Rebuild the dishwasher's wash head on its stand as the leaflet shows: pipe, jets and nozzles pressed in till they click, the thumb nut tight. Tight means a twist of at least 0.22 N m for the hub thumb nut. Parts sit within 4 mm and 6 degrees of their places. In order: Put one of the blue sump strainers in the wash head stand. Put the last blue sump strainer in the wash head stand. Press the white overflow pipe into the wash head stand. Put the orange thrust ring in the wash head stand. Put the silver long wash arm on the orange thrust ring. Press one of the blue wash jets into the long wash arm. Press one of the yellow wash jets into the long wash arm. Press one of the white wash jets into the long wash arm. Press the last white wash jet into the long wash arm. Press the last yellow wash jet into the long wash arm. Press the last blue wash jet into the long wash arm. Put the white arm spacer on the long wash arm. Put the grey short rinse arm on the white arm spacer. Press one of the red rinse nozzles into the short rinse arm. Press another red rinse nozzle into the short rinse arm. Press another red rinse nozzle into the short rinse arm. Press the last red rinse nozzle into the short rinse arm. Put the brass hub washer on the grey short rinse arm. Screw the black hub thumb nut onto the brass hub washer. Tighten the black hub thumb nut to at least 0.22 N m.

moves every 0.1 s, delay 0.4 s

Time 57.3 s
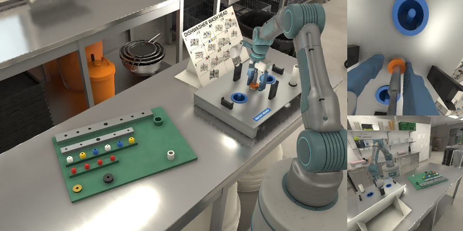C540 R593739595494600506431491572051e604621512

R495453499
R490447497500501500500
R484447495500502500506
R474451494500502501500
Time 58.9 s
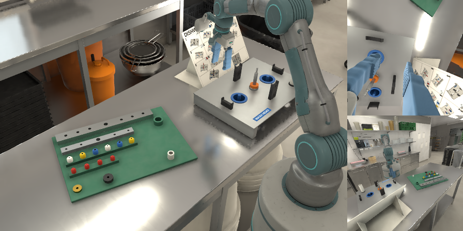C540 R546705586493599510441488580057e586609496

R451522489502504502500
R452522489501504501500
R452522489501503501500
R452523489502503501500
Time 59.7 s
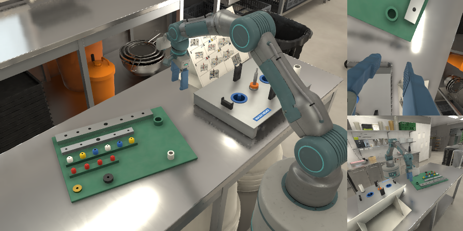C540 R503724577493599513449485585057e562623498

R454516489502503501500
R461510491501503502500
R470506493501502501500
R482502496501501501500
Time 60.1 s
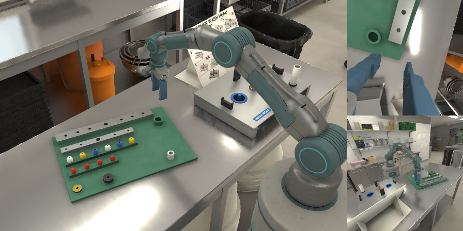C540 R481733573493599515454483587056e549637497

R491500497
R498499498
hold
hold
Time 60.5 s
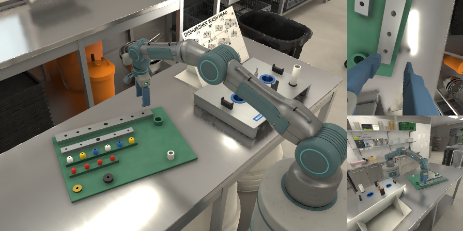C540 R465738570493598517458482589056e539652496

hold
R502498500
B500501500
R502498499 B499508500
R502498498500501500500 B496520500
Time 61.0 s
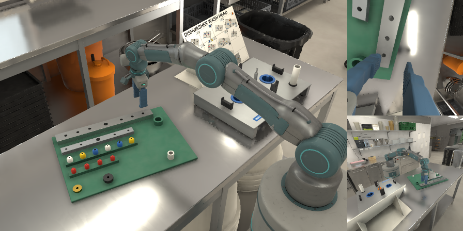C540 R463738569492598517458481589057e538654496

B493535500
R499499497 B491547500
B490555500
B490558500
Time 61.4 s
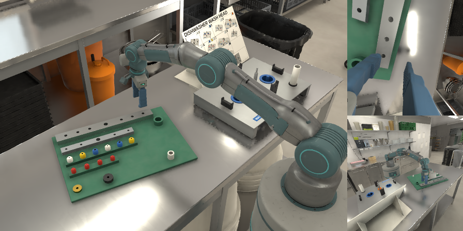C540 R462738569492598517458481589056e537655495

B490557500
B490552500
B492543501
B495530501
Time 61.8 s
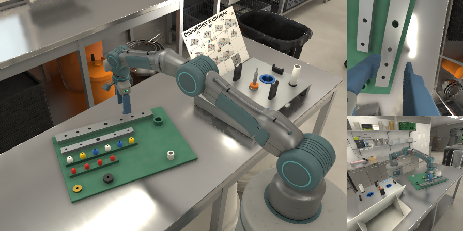C540 R444738556492598517459481589057e521655484

B497515500
hold
hold
hold
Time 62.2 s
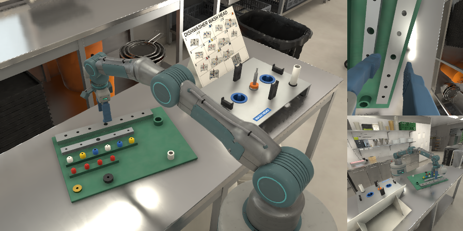C540 R427738544493598517459481589057e503655472

hold
R503506499
R507512501
R507514501
